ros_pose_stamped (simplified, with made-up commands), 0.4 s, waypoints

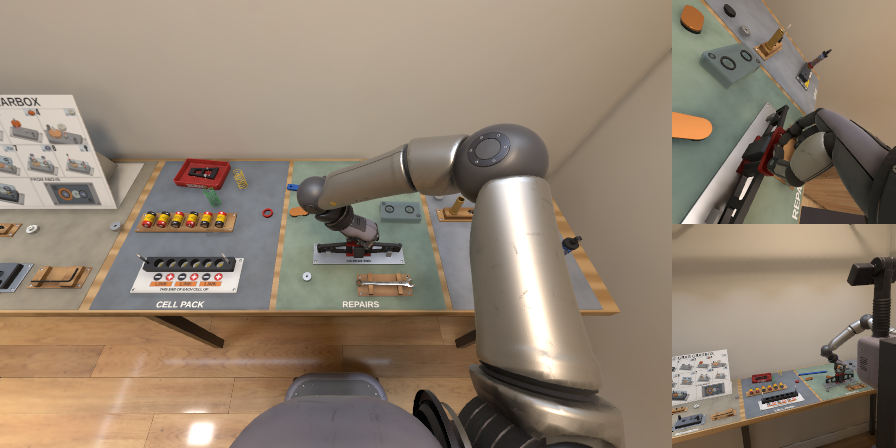R 441 -60 68, 0 0 -100, -12 -99 0, 1, tips 15 29 90, 15 47 91, 6 38 52, -8 36 47. Base. Head 0 56. Camera 122 0 620, 56 0 -83, 0 -100 0
pose: {position: {x: 0.4412, y: -0.0598, z: 0.0675}, orientation: {x: 0.998, y: -0.062, z: -0.001, w: 0.001}}
gripper: {position: 0.0014}
thumb: {thumb_x: 0.0150, thumb_y: 0.0285, thumb_z: 0.0903}
index: {index_x: 0.0155, index_y: 0.0470, index_z: 0.0915}
middle: {middle_x: 0.0057, middle_y: 0.0381, middle_z: 0.0525}
ring: {ring_x: -0.0083, ring_y: 0.0360, ring_z: 0.0471}
base: {forward: 0.0000, left: 0.0000, turn_left: 0.000}
head: {pan: 0.001, tilt: 0.976}

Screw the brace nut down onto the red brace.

pose: {position: {x: 0.4419, y: -0.0578, z: 0.0663}, orientation: {x: 0.851, y: -0.524, z: 0.002, w: 0.000}}
gripper: {position: 0.0003}
thumb: {thumb_x: 0.0147, thumb_y: 0.0338, thumb_z: 0.0875}
index: {index_x: 0.0164, index_y: 0.0420, index_z: 0.0883}
middle: {middle_x: 0.0057, middle_y: 0.0377, middle_z: 0.0528}
ring: {ring_x: -0.0082, ring_y: 0.0351, ring_z: 0.0479}
base: {forward: 0.0002, left: 0.0007, turn_left: 0.001}
head: {pan: 0.000, tilt: 0.974}
